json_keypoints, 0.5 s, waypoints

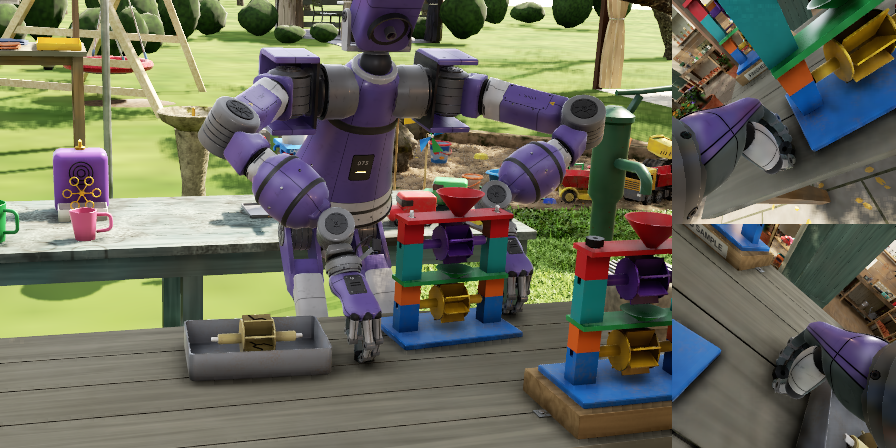R 616 -199 18, 0 0 -100, 100 7 0, 20, tips 15 29 124, 24 64 125, 6 65 125, -10 40 62. L 453 171 17, 0 -1 -100, -100 -7 0, 19, tips 15 -30 124, 23 -63 125, 7 -65 125, -10 -40 62. Base. Camera 2097 -772 665, -91 32 -25, 32 95 4
{"right": {"points": [616.0, -199.3, 137.9, 596.0, -200.4, 18.0, 635.8, -197.5, 17.9], "thumb": [15.4, 29.4, 124.0], "index": [23.9, 64.0, 125.0], "middle": [5.9, 64.6, 125.1], "ring": [-9.9, 40.5, 61.7]}, "left": {"points": [453.3, 172.5, 137.5, 434.0, 170.1, 17.4, 473.0, 172.8, 17.5], "thumb": [15.2, -30.2, 124.1], "index": [23.5, -63.4, 124.7], "middle": [6.6, -65.3, 125.0], "ring": [-10.0, -40.4, 61.8]}, "base": [0.0, 0.0, 0.000]}

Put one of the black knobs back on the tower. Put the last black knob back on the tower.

{"right": {"points": [616.0, -199.3, 154.2, 603.4, -199.8, 34.2, 628.3, -198.0, 34.2], "thumb": [16.4, 46.3, 119.0], "index": [22.0, 55.9, 123.0], "middle": [5.5, 55.9, 122.1], "ring": [-9.9, 41.5, 57.1]}, "left": {"points": [453.1, 172.4, 152.7, 441.4, 170.6, 32.7, 465.3, 172.2, 32.7], "thumb": [17.2, -46.4, 119.0], "index": [22.5, -55.4, 122.9], "middle": [5.4, -56.3, 122.0], "ring": [-10.0, -41.4, 57.3]}, "base": [0.0, -0.1, 0.000]}
